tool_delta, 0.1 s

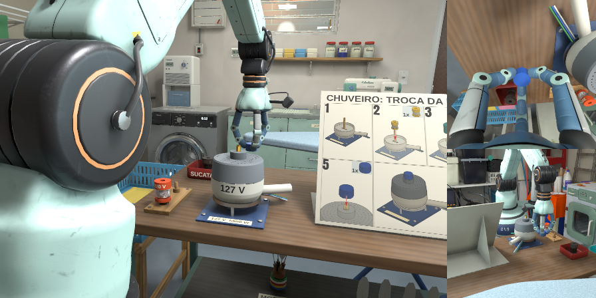R 80 160 806, 1 100 1, -78 1 -63, 23, tips 0 -19 146, 17 11 146, -18 10 146. Base. Camera 1079, 0 21 98, 100 -2 0

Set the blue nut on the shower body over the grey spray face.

R526536476499500495485t500515492i481487488m518490490
